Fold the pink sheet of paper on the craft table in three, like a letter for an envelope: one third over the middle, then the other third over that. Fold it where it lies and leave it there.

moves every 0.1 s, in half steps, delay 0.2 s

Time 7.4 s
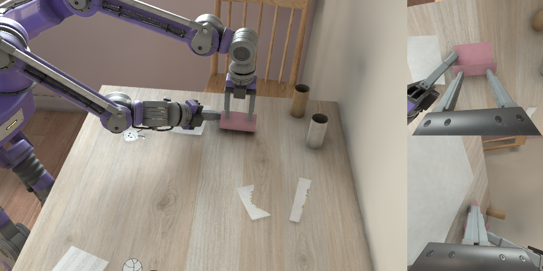C541 R520705505578541548535409522000e393620459 L530697491501600507599500485055e430611510

hold
L498514485
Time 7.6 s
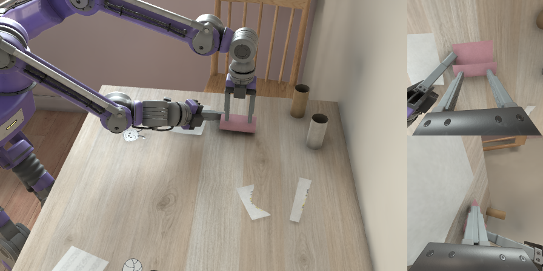C541 R520705505578541548535409522000e393620459 L530699491501600500599499485055e431610511

L497526470
L497532468
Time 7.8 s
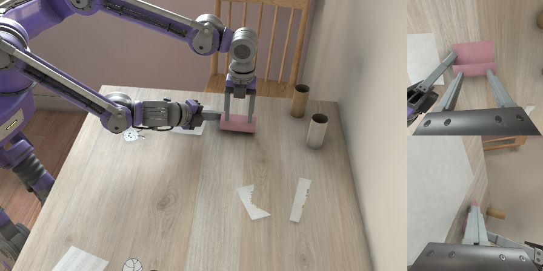C541 R520705505577541548535409522000e393620459 L530699491501600500599499485055e431610511

L499528477
L500520494
